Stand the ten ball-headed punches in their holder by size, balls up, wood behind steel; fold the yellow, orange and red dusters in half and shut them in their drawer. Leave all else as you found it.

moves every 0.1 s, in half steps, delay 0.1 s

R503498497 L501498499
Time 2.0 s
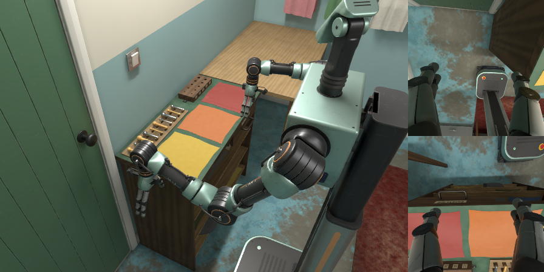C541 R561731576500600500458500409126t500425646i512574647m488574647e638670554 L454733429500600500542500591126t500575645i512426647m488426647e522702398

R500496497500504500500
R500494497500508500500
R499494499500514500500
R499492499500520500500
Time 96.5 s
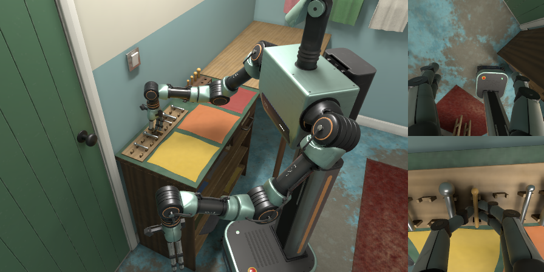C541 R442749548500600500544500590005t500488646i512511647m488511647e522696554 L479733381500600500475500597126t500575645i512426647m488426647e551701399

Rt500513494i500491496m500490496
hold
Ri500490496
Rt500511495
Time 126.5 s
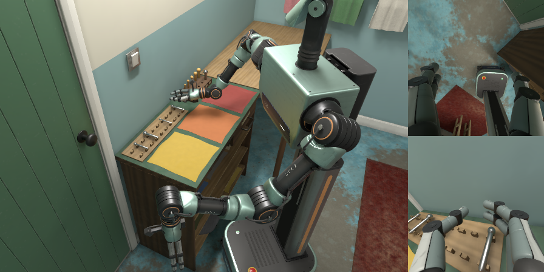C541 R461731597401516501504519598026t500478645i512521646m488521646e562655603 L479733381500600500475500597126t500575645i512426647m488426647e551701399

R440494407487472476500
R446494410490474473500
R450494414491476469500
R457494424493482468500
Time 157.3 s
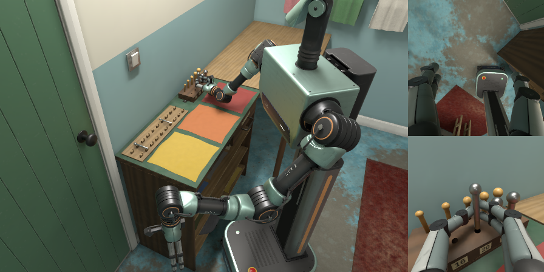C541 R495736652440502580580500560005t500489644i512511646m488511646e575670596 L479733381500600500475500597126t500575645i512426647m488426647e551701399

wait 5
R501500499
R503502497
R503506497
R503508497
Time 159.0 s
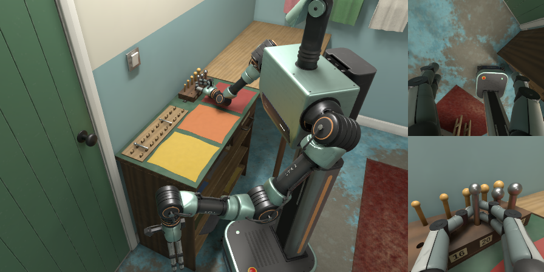C541 R495741652440502580580500560005t500489645i512511646m488511646e577676593 L479733381500600500475500597126t500575645i512426647m488426647e551701399

hold
hold
Rt500515493i500485493m500486494
Rt500505498i500495498m500495498
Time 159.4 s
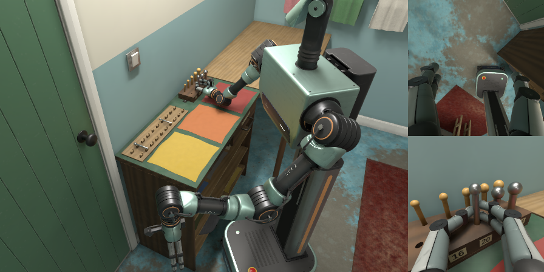C541 R495741652440502580580500560005t500489645i512511646m488511646e577676593 L479733381500600500475500597126t500575645i512426647m488426647e551701399

Rt500499500i500501500m500501500
Rt500498500i500502500m500502500
Rt500497500i500503500m500503500
Rt500496500i500504500m500504500
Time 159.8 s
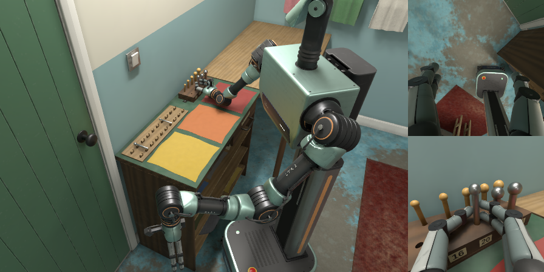C541 R495741652440502580580500560010t500486645i512513647m488513647e577676593 L479733381500600500475500597126t500575645i512426647m488426647e551701399

Rt500493500i500507500m500507500
Rt500494500
Ri500504500m500504500
Rt500498500
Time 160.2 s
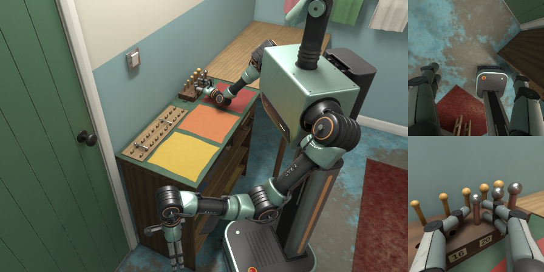C541 R495741652440502580580500560023t500480645i512520647m488519647e576676593 L479733381500600500475500597126t500575645i512426647m488426647e551701399

R503498497
R506498494
R510496490
R514494483
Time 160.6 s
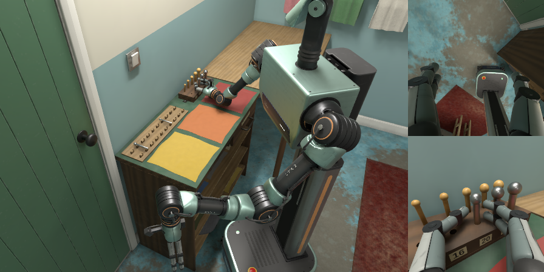C541 R495741651440502580580500560025t500478645i512521647m488521647e577676593 L479733381500600500475500597126t500575645i512426647m488426647e551701399

R518492479
R520492477
R520494477
R514494480
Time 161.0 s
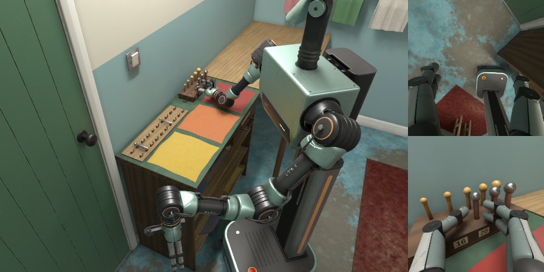C541 R498741648440503580580500560025t500478645i512521647m488521647e579674593 L479733381500600500475500597126t500575645i512426647m488426647e551701399

R511496486
R507496493
hold
hold
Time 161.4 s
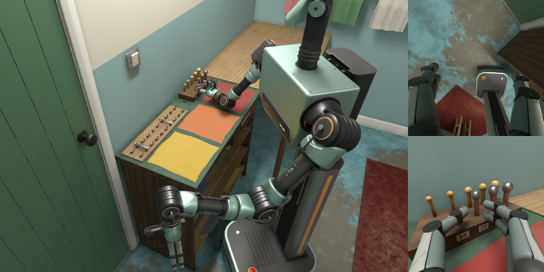C541 R500740645440502580580500560025t500478645i512521647m488521647e580673594 L479733381500600500475500597126t500575645i512426647m488426647e551701399

hold
R496492487500494500500t500501500i500498500m500498500
R487486476500488500500t500507498i500494498m500494498
R477480463499482501500t500502499i500497499m500498499
R470478454499476501500t500508498i500494498m500494498
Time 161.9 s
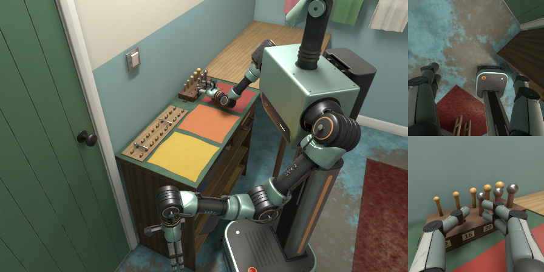C541 R499739643437503577577500563021t500480645i512519646m488519646e580672595 L479733381500600500475500597126t500575645i512426647m488426647e551701399

R460474438499470501500t500497501i500502501m500502501
R450472428496464501500
R446474424494462500500
R443478424494462500500t500498501
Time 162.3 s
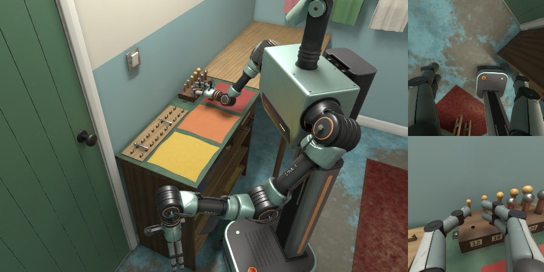C541 R490735631423503563563502577019t500482644i512517646m488517646e578666598 L479733381500600500475500597126t500575645i512426647m488426647e551701399

R443482424492462500500
R440486424490462499500
R440488424490462496500
R440490424490462496500
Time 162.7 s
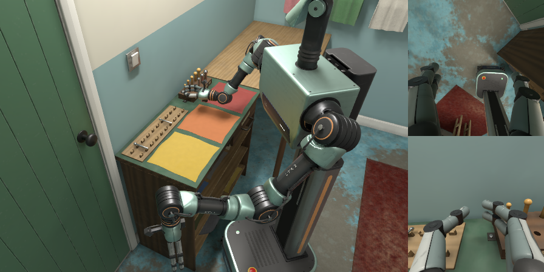C541 R475731613407507537537507592022t500479645i512519646m488519646e573661601 L479733381500600500475500597126t500575645i512426647m488426647e551701399

R440494424489464494500
R440496424489464492500
R439496423487464487500
R442496423486466486500
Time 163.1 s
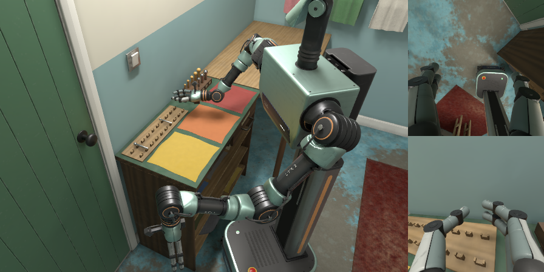C541 R462731597402514511513514598022t500480645i512519646m488519646e567659602 L479733381500600500475500597126t500575645i512426647m488426647e551701399

R443496421487468485500
R444496420487468482500
R446494421489470477500
R447492420490472473500
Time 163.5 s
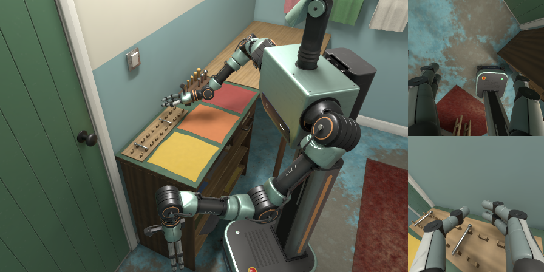C541 R451731583403524490495522598022t500480645i512519646m488519646e561660601 L479733381500600500475500597126t500575645i512426647m488426647e551701399

R450492420491476469500
R456494422491480469500
R474494438493486476500
R490494462497492486500
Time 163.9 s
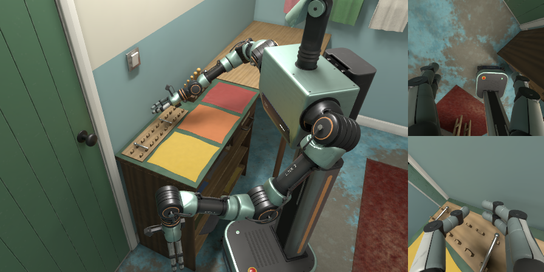C541 R440731566413541472484531594022t500480645i512519646m488519646e556664599 L479733381500600500475500597126t500575645i512426647m488426647e551701399

R497496480501498490500
R494496489501502493500e494512494 Le497498500
R494494486501502493500
R494498483500500492500
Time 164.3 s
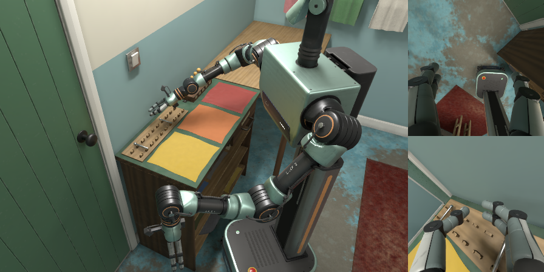C541 R437730561418547469484533593022t500480645i512519646m488519646e555668597 L479733381500600500475500597126t500575645i512426647m488426647e552700399

R493492482500498492500
R497496480500498492500
R496494479500498492500
R488494463500500480500
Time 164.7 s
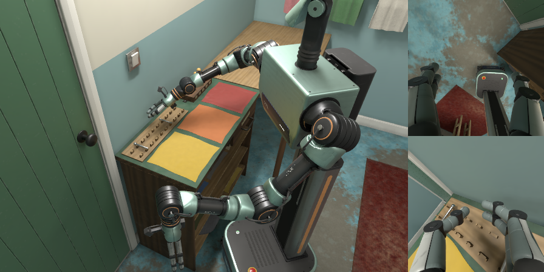C541 R436731557421553468486534593022t500480645i512519646m488519646e553670596 L479733381500600500475500597126t500575645i512426647m488426647e551701399

R483496446501502470500
R480494438504506465500
R483496438505508463500
R486498444505512463500
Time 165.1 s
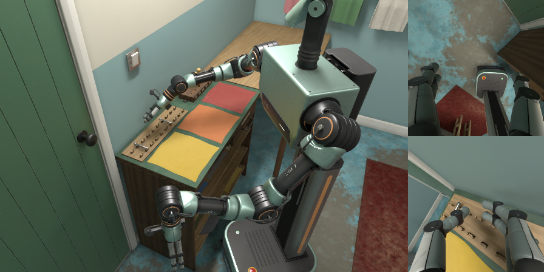C541 R432730547433568470495536593022t500480645i512519646m488519646e548681589 L479733381500600500475500597126t500575645i512426647m488426647e551701399

R490502445505514463500
R494506449508514463500
R494508452510514465500
R494510455510516465500
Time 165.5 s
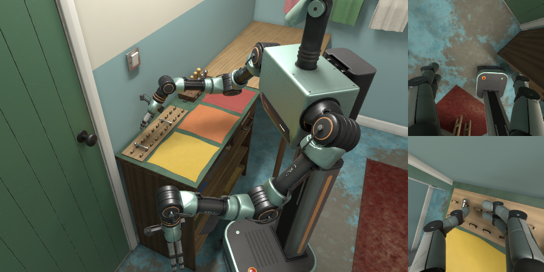C541 R429732536450584478512531594022t500480645i512519646m488519646e537694571 L479733381500600500475500597126t500575645i512426647m488426647e551701399

R494512455510516465500
R497514458510516465500
R497516460510516465500
R496518462511516466500
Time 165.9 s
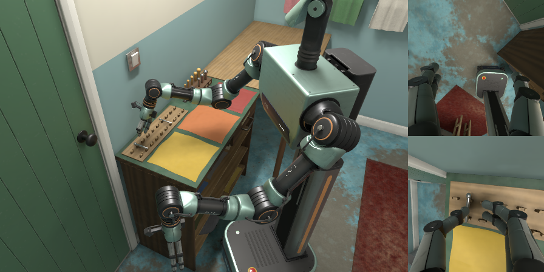C541 R428735529468594487527522594022t500480645i512519646m488519646e523698550 L479733381500600500475500597126t500575645i512426647m488426647e551702399

R496518462511514466500
R497516466511512472500
R498512473508510477500
R501508482507508482500
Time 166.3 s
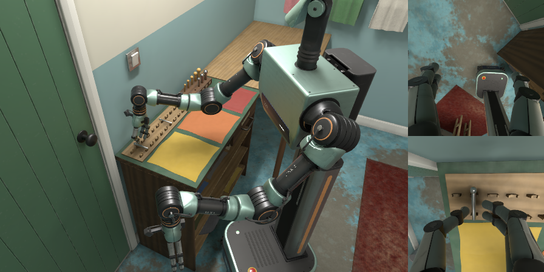C541 R427740521492600497541506591022t500480645i512519646m488519646e511694534 L479733381500600500475500597126t500575645i512426647m488426647e551702399

R503504489507506487500
R503502494503504494500
hold
hold
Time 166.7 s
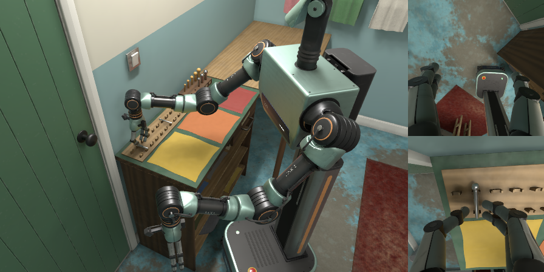C541 R427741518500600500545500590022t500480645i512519646m488519646e506690529 L479733381500600500475500597126t500575645i512426647m488426647e552702399

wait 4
R503500500
hold
hold
hold
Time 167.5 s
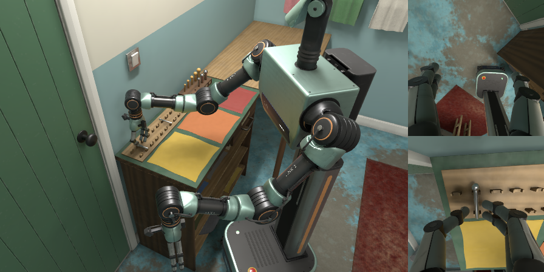C541 R427741519500600500545500590022t500480645i512519646m488519646e506690529 L479733381500600500475500597126t500575645i512426647m488426647e552702399

R503496500
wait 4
R501502501
R501508501
R503516500
R503520500
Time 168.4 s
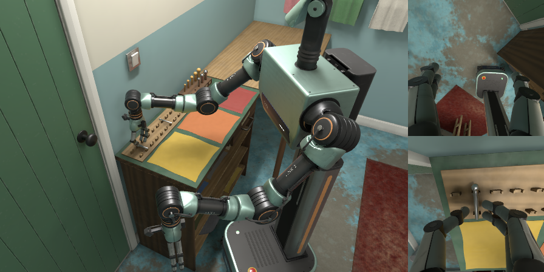C541 R427742519500600500544500590022t500480645i512519646m488519646e506690529 L479733381500600500475500597126t500575645i512426647m488426647e551702399

R503524500
R503520500
R504518501
R503512500
